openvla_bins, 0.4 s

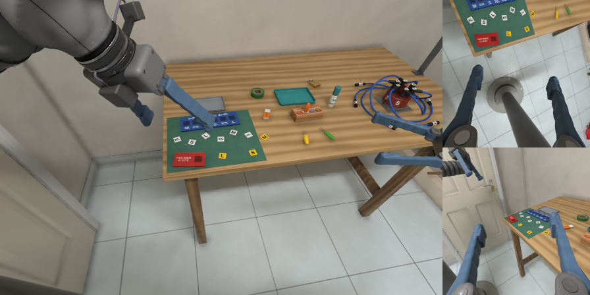R 376 -26 527, -93 -22 29, 35 -72 60, 124. L -86 -53 424, 32 37 87, 92 11 -38, 124. Camera 624, 0 -66 -75

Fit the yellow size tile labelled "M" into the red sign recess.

118 124 140 119 141 126 179 123 126 130 128 128 128 255
